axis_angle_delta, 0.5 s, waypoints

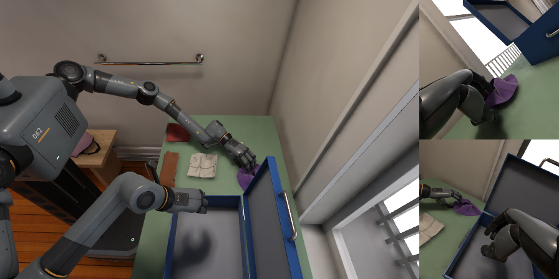R 583 -171 193, -1 26 -96, 100 2 0, 22, tips 17 27 123, 25 66 125, 6 66 124, -14 66 121. L 784 74 32, 44 -38 -82, -62 54 -58, 39, tips 17 -19 123, 26 -75 125, 6 -75 124, -15 -76 121. Base. Camera 666 -450 825, -5 65 -76, 100 5 -2

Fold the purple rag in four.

right position: 0.0 0.0 0.0; rotation: -0.95 -0.30 -0.10 0.3; gripper: 2.2; thumb: 0.0 0.0 0.1; index: 0.0 0.0 0.0; middle: 0.0 0.0 0.0; ring: 0.0 0.0 0.0
left position: 0.9 -1.2 0.0; rotation: 0.97 -0.01 0.26 0.7; gripper: 4.0; thumb: 0.0 0.1 0.0; index: 0.0 0.0 0.0; ring: 0.0 0.0 0.0
base: 0.0 0.0 0.0
